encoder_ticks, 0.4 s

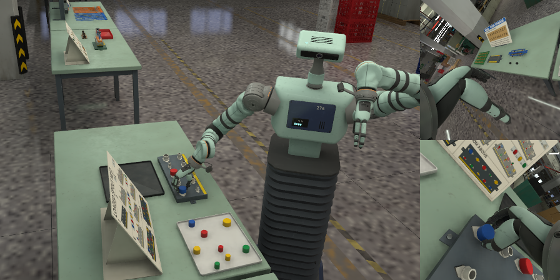R joints -17 37 13 125 43 -111 102, 291 -494 43, 0 0 -100, 43 -90 0, 24, tips 5 21 104, 20 59 105, 3 58 105. L joints 119 58 -77 91 121 -103 91, 522 121 484, 0 0 -100, -100 0 0, 81, tips 13 10 103, 18 -89 104, 3 -90 105. Torso joints 298. Base. Camera 1807 -102 1056, -88 -16 -44, -20 98 4
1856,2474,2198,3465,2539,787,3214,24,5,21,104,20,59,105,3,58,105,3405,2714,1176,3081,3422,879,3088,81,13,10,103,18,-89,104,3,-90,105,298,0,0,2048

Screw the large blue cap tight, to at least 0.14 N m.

1861,2470,2195,3463,2536,775,3221,10,15,33,102,17,51,103,3,54,104,3404,2713,1176,3078,3421,880,3086,81,13,10,103,18,-89,104,3,-90,105,298,0,0,2048
